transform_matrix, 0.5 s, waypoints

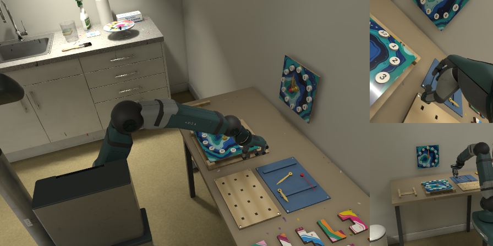R 75 -615 55, 0 1 -100, -1 -100 -1, 19, tips 17 23 106, 17 71 107, 7 43 74. Base. Camera -633 -184 872, 77 -18 -61, -29 -95 -9
matrix: 1.000 -0.006 0.004 0.075 -0.006 -1.000 0.005 -0.615 0.004 -0.005 -1.000 0.055; gripper: 0.019; thumb: 0.017 0.023 0.106; index: 0.017 0.071 0.107; middle: 0.007 0.043 0.074
base: 0.000 0.000 0.000

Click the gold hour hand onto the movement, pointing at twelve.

matrix: 0.967 -0.257 -0.002 -0.087 -0.257 -0.967 0.001 -0.644 -0.002 0.000 -1.000 0.040; gripper: 0.020; thumb: 0.017 0.022 0.107; index: 0.017 0.071 0.108; middle: 0.006 0.043 0.075
